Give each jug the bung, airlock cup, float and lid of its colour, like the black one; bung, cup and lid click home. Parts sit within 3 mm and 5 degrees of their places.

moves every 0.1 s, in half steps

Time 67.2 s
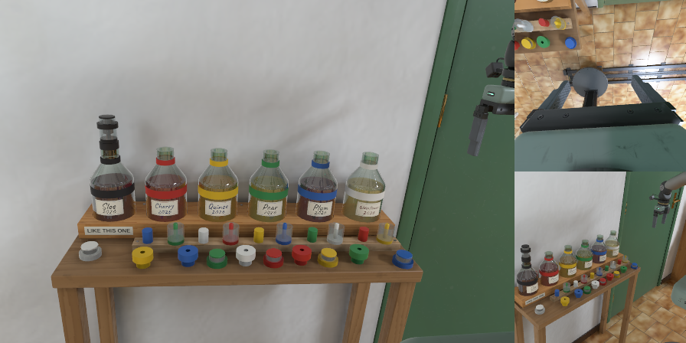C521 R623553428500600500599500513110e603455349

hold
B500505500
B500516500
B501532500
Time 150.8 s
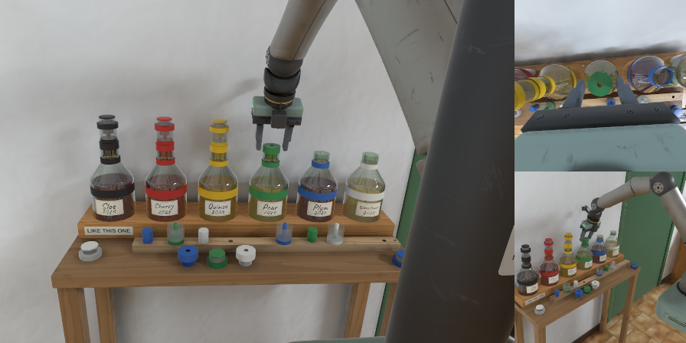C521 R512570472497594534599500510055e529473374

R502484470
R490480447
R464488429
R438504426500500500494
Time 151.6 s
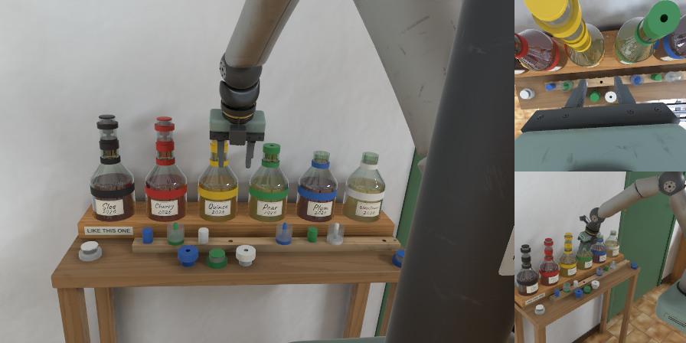C521 R488575448496594534599500510049e521468359

R414558465
R415562471e433540498
R417566477
R422572482
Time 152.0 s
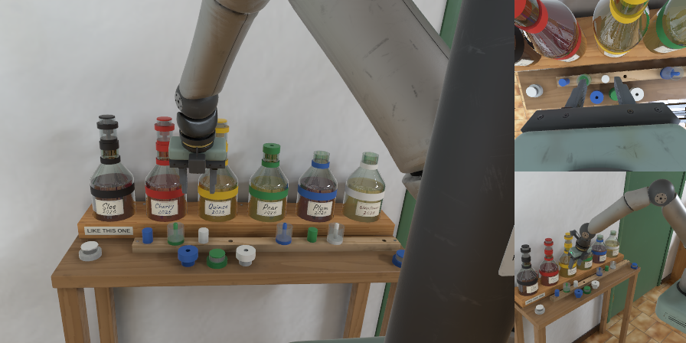C521 R470589442497594534599500510049e507477358

R428578488
R444572492
R466556497
R487534499
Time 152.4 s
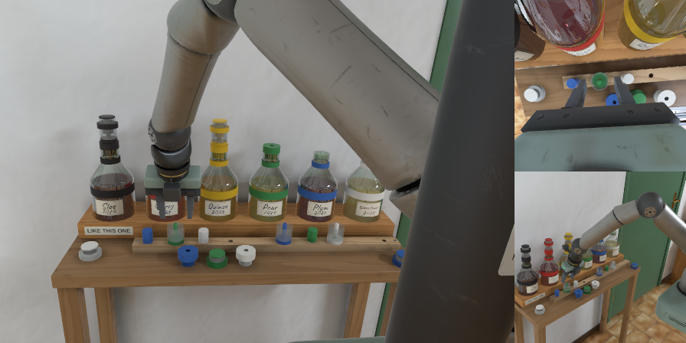C521 R460604440497594534599500510049e496488360

R496514499
hold
hold
R500518500
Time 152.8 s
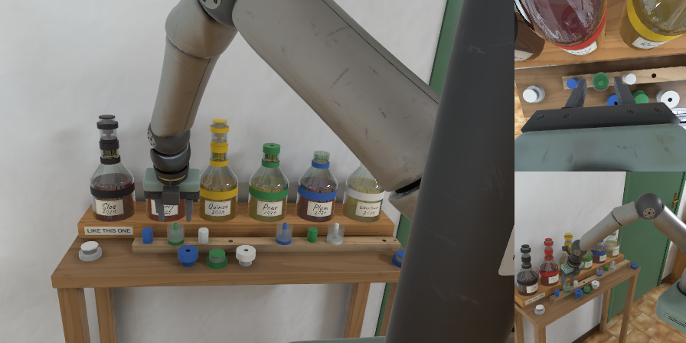C521 R459605440496594534599500510049e495489361

R500538500
R500546500
R500542500
R500534500
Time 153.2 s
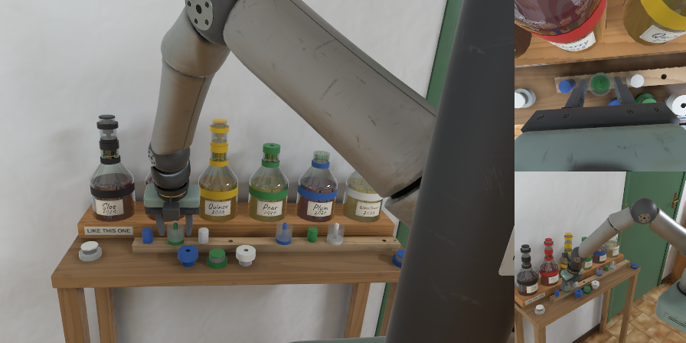C521 R459614440496594534599500510049e492494364

R500524500
R500514500
R500508500
hold
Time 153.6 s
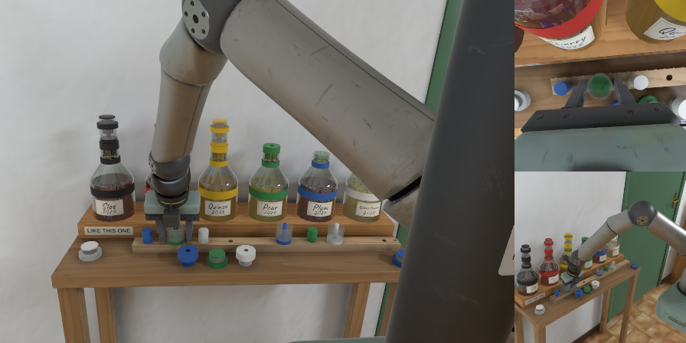C521 R459617440496594534599500510049e491497365

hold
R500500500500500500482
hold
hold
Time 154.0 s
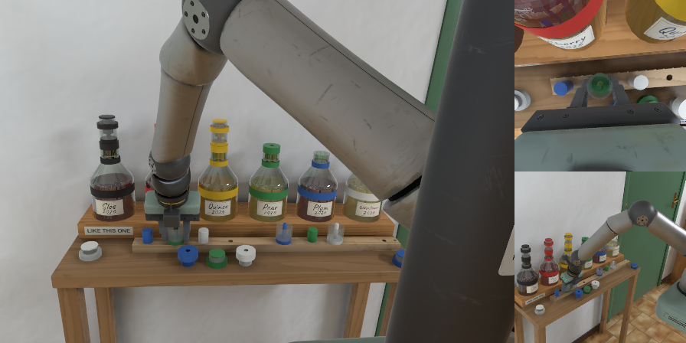C521 R459617440496594534599500510037e491497365

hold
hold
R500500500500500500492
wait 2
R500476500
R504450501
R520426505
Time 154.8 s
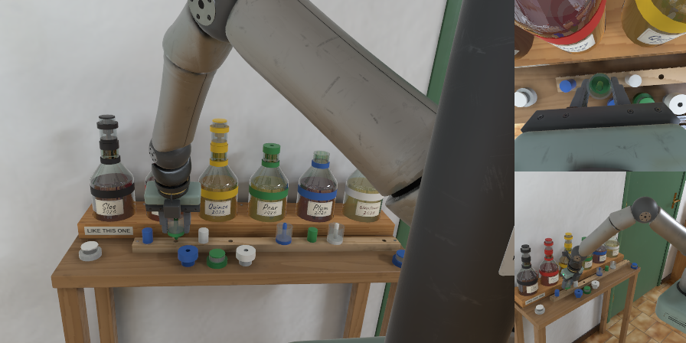C521 R460610440496594534599500511038e493493363

R538412510
R552406515
R557410518
R560414523
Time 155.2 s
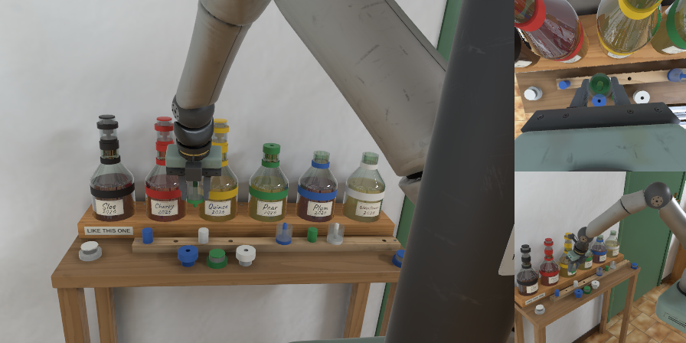C521 R471590444496594534599500510037e504480360

R561416525
R566422528
R569424531
R570428537
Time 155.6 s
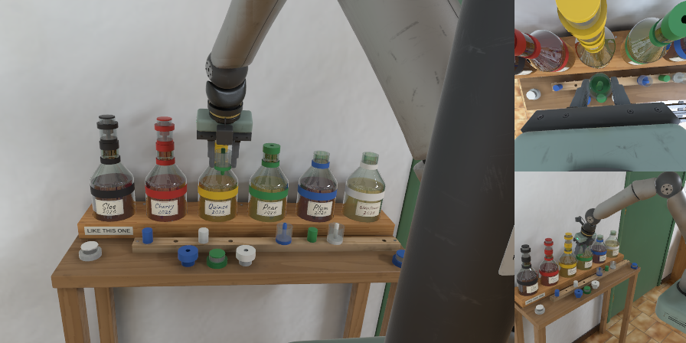C521 R486572450496594534599500510037e517471359

R571432541
R575440546
R576448552
R576464560
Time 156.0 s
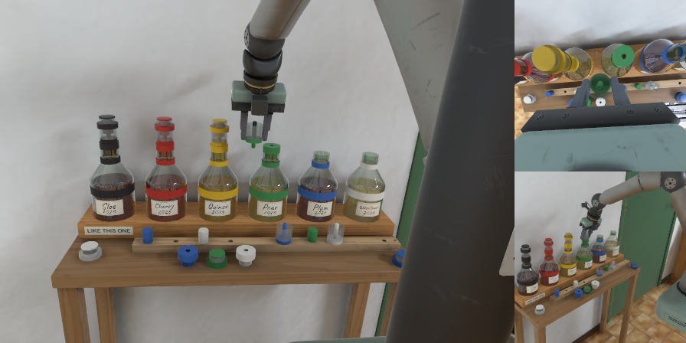C521 R503559461496594534599500510037e528467361

R570478568
R549496557
R524508541
R508508521
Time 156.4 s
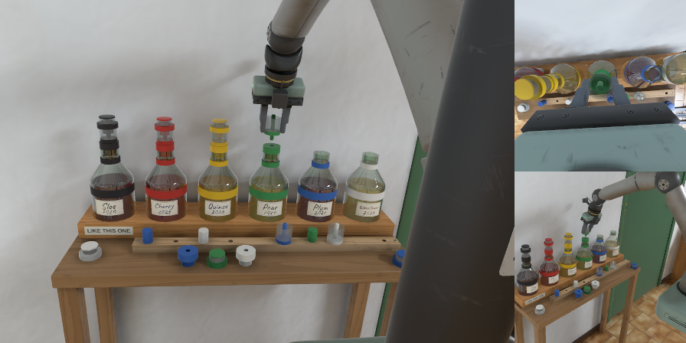C521 R512559472496594534599500510037e531470370

hold
hold
hold
R500512500
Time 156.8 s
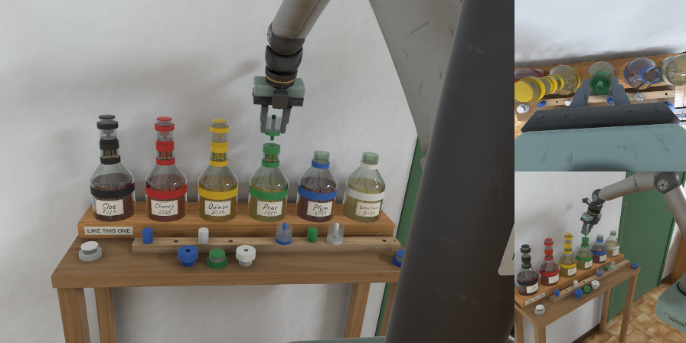C521 R512559473496594534599500510037e531470370

R500520500
R500520500
R500516500
R500518500
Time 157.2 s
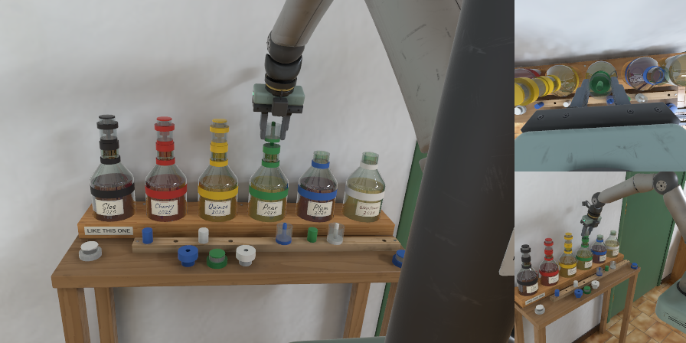C521 R512563473496594534599500510037e531471371

R500524500
R500526500
R500526500e489510507
R500534500
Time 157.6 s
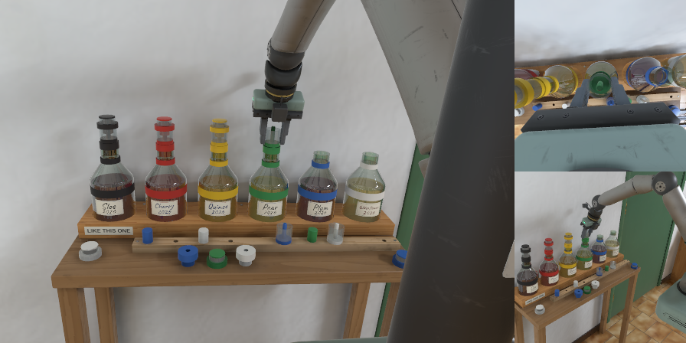C521 R512566473496593535599500510037e530472372

R500542500
R500544500
R500538500
R500520500
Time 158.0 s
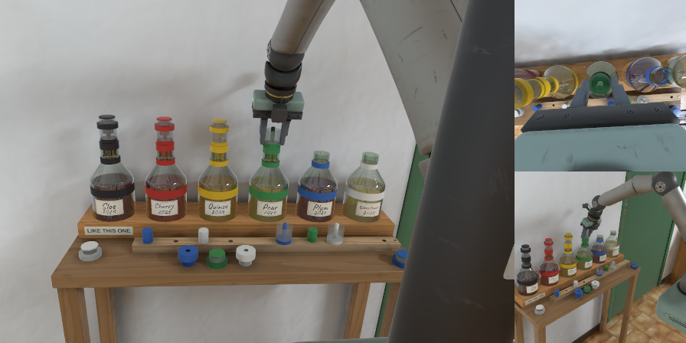C521 R512566473496593536599500510037e529472372

R500502500
R500498500
hold
R500498500496500499500
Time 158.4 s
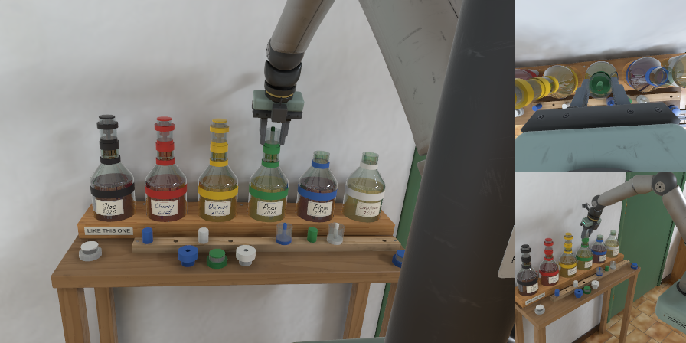C521 R512566473496594535599500510037e530472372

hold
R501498498
R501498498498500499513
hold
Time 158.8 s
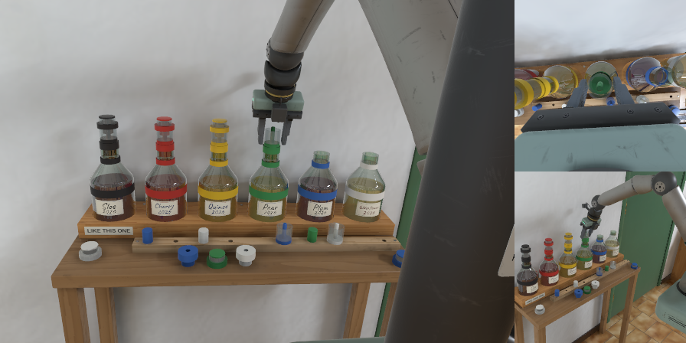C521 R512566473497594535599500510050e529472372

hold
R500502500498500501500
R501500496
R502488479
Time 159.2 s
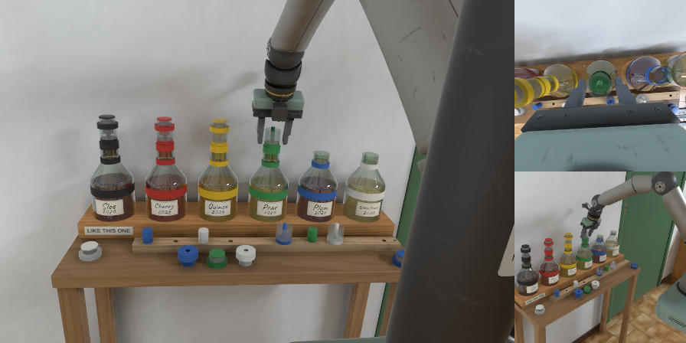C521 R512565472496594534599500510050e530472372

R506482461
R522500444
R541528437500500500484
R551550443
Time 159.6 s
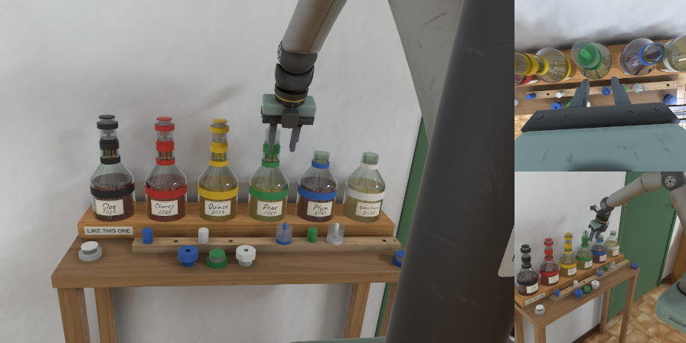C521 R519568460496594534599500510034e533466364

R551562453
R550572462
R550576470
R546580477
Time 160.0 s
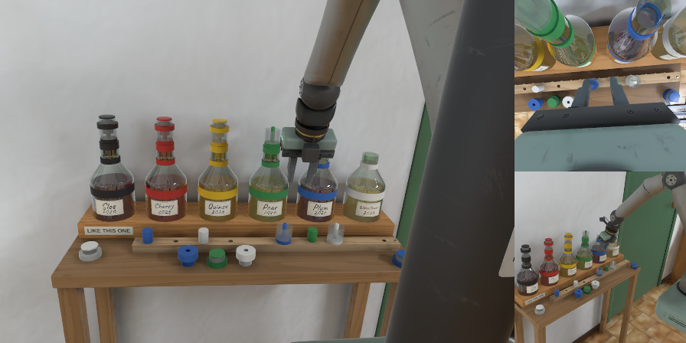C521 R530584452496594534599500510034e538466366

R543584482
R540586487
R535584492
R524566498
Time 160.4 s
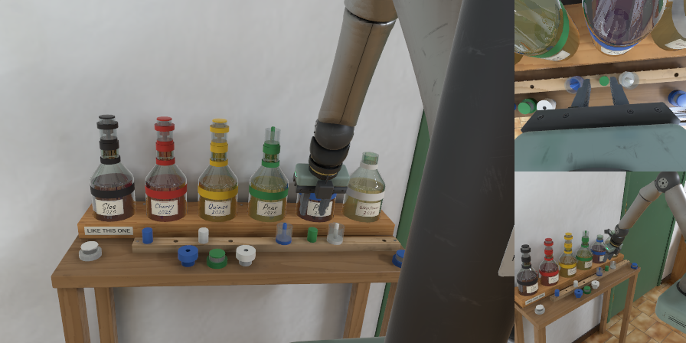C521 R538603449496594534599500510034e543472377

R515542500
R506520498
hold
R500500500
hold
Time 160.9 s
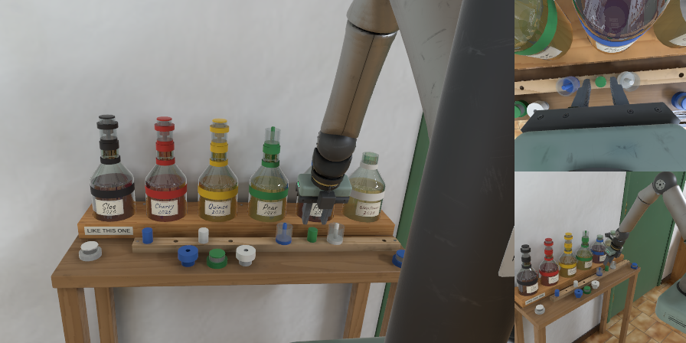C521 R539606449496594534599500510034e545475381

R500502500
R500514500
R500526500
R501526502
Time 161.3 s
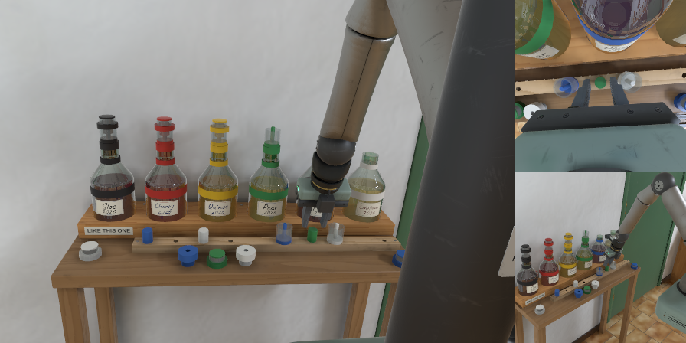C521 R539609449496594534599500510034e545476383

R500520500
R500514500
R500508500
hold
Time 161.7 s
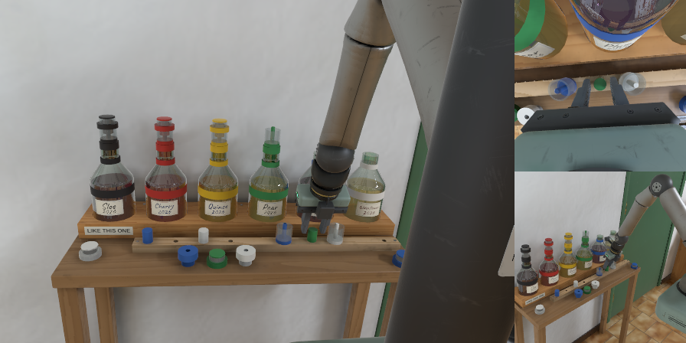C521 R539613450496594534599500510034e546479386

hold
R500500500500500500485
hold
hold
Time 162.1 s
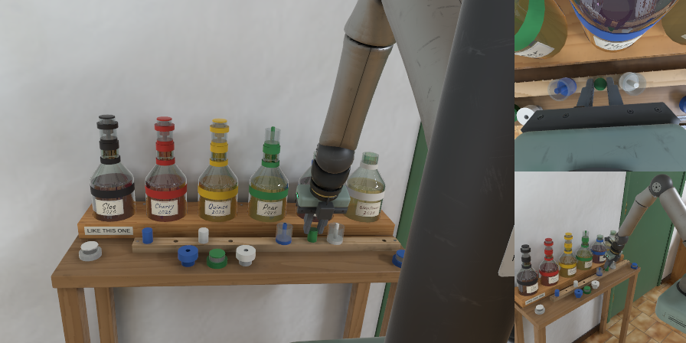C521 R539613450496594534599500510022e546479386

hold
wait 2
R500476500
R498448501
R494422500
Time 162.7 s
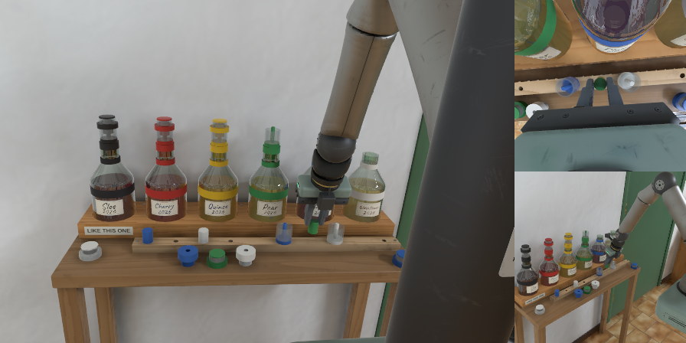C521 R539605450496594534599500510022e545475382

R487404499
R480394501
R473396507
R468400513
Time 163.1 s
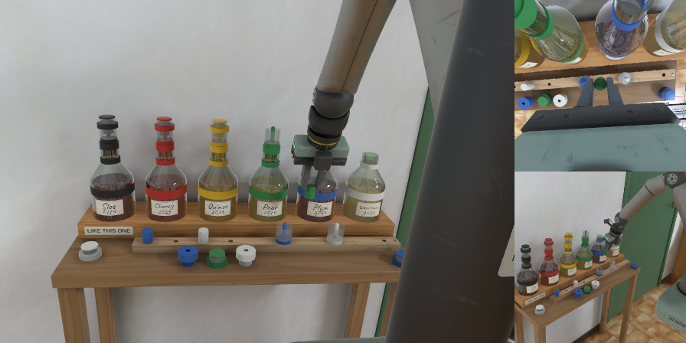C521 R534582450496594534599500510022e542465367

R463402516
R458404522
R456406529
R454412535
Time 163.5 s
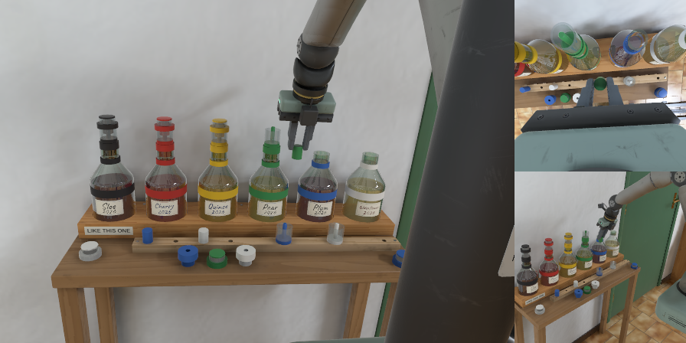C521 R525561456496594534599500510022e540462358

R452420544
R448432560
R448446568e465528540
R462474560
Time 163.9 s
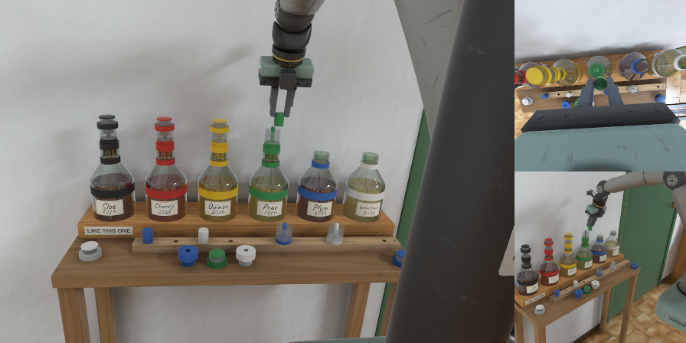C521 R514547469497594534599500510022e535465363

R479496543
R494502522
R498502507
hold
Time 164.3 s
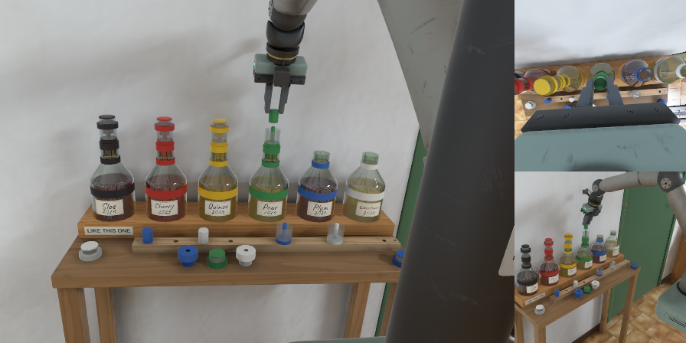C521 R512547473496594534599500510022e532468367

hold
R502508499
R502516499
R500522500
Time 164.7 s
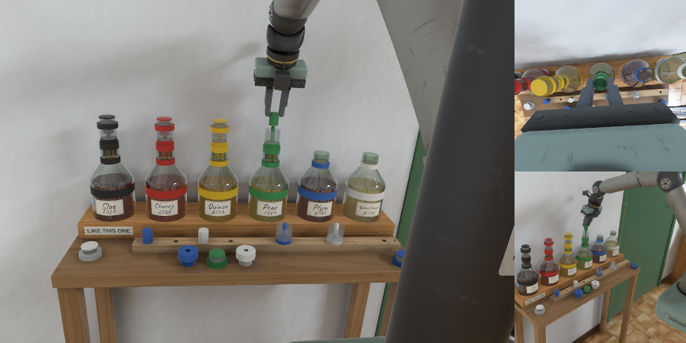C521 R512549473496594534599500510022e532469368

R500524500
R500528500
R500530500
R500524500
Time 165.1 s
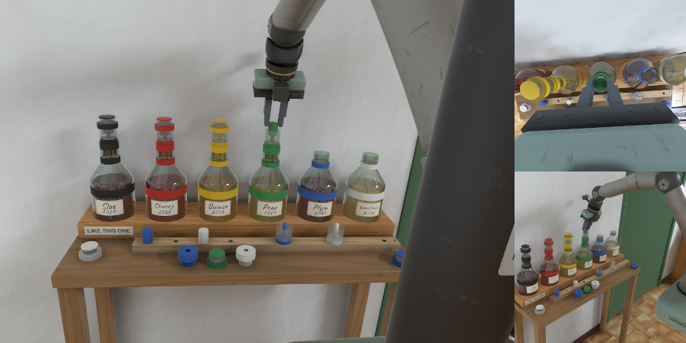C521 R512556473496594534599500510022e531470369

R500514500
R500506500
hold
hold
R500502500500500500513
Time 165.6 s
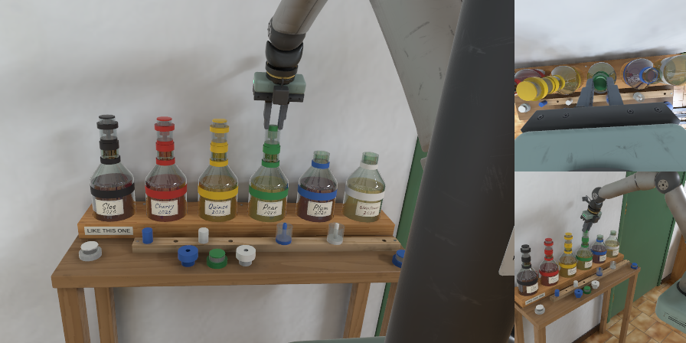C521 R512557473496594534599500510022e531470370

hold
hold
hold
R501492489
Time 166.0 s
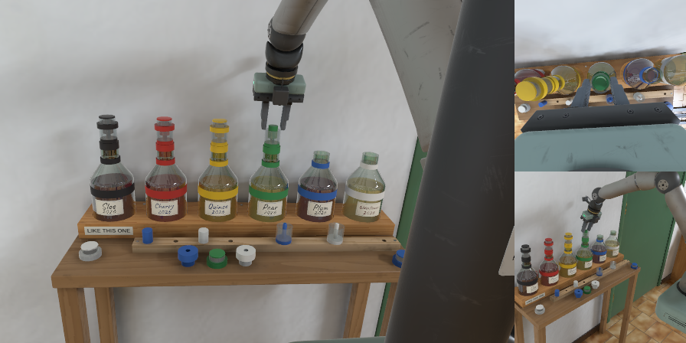C521 R512557473496594534599500510035e531470370

R504482470
R498484447
R484502426
R474524418499500498511
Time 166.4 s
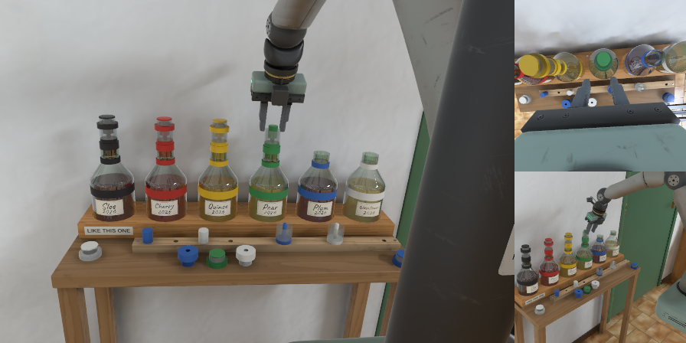C521 R510556460496594534599500510035e533465361

R466542422
R460558430498500501500
R460568436
R460572445
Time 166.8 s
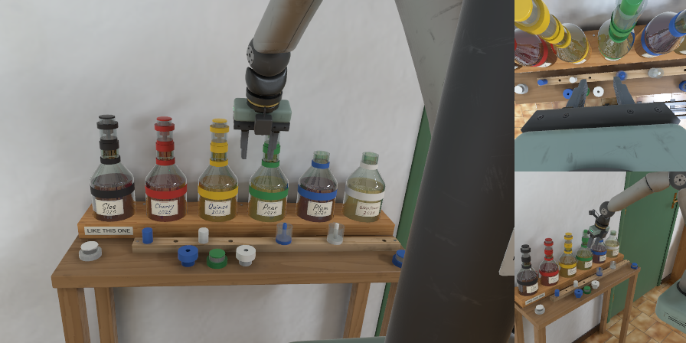C521 R502569444496594534599500510046e530463354

R460576451
R461578455
R460582459
R461584463
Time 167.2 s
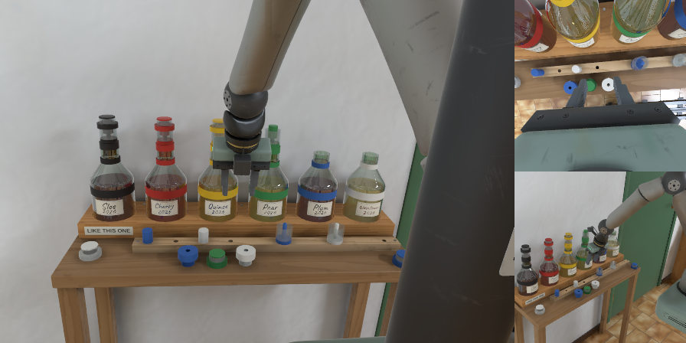C521 R493587435497594534599500510046e521467355

R462586469
R465588472
R467590478
R475578486
